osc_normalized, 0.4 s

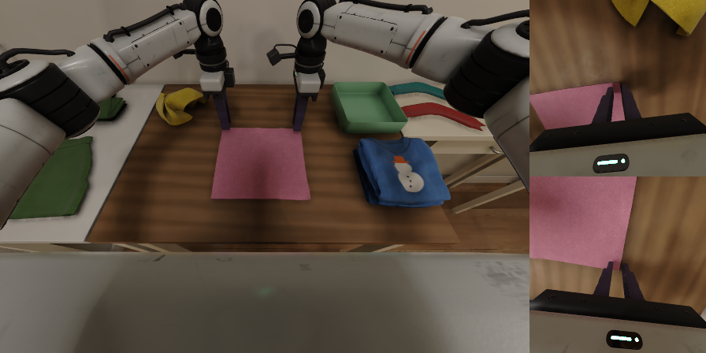R 577 -102 31, -5 0 -100, 100 -1 -5, 22. L 582 124 32, -5 0 -100, 100 -1 -5, 21. Base. Head 0 58. Camera 138 0 422, 53 0 -85, 0 -100 0

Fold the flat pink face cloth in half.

[-0.006, 0.000, -0.076, 0.000, 0.000, 0.000, 0.65, -0.006, -0.003, -0.074, 0.000, 0.000, 0.000, 0.66, 0.000, 0.000, 0.000, 0.000, 0.000]
